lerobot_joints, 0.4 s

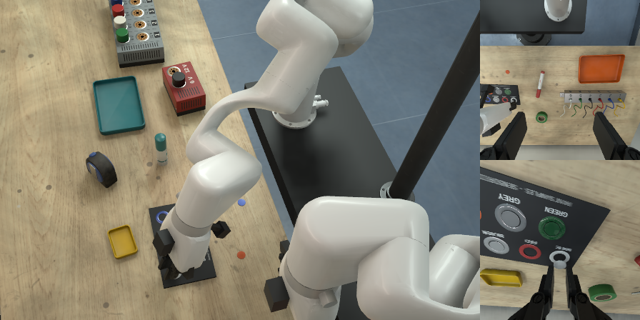R joints 84 29 -41 105 13 37 -154, 499 107 897, 32 8 -95, -24 97 0, 17. L joints 56 -46 -32 119 -23 102 -153, 348 339 1134, 0 0 -100, 0 100 0, 89. Camera 558 590 1948, -21 -54 -82, -96 28 6
{"right_j1.pos": 84.0, "right_j2.pos": 28.5, "right_j3.pos": -41.3, "right_j4.pos": 104.9, "right_j5.pos": 12.7, "right_j6.pos": 37.5, "right_j7.pos": -154.0, "right_grip.pos": 19, "left_j1.pos": 55.8, "left_j2.pos": -46.1, "left_j3.pos": -32.1, "left_j4.pos": 118.8, "left_j5.pos": -23.0, "left_j6.pos": 101.6, "left_j7.pos": -152.6, "left_grip.pos": 100}

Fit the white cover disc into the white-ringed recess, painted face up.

{"right_j1.pos": 83.1, "right_j2.pos": 29.5, "right_j3.pos": -40.3, "right_j4.pos": 105.4, "right_j5.pos": 13.3, "right_j6.pos": 36.0, "right_j7.pos": -154.3, "right_grip.pos": 16, "left_j1.pos": 55.8, "left_j2.pos": -46.1, "left_j3.pos": -32.1, "left_j4.pos": 118.8, "left_j5.pos": -23.0, "left_j6.pos": 101.6, "left_j7.pos": -152.6, "left_grip.pos": 100}
